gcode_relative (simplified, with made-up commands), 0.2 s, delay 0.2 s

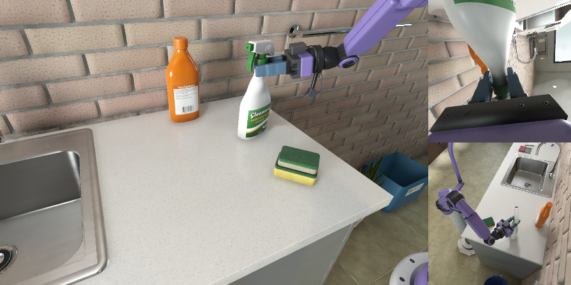R 550 -51 1100, 44 88 -17, -89 45 0, 32. Camera 25 329 1305, 74 -36 -57, -43 -90 2

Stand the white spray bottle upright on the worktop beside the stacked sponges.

G91 G1 X0.0 Y0.0 Z0.0 A0.0 B0.0 C0.0 S60.4
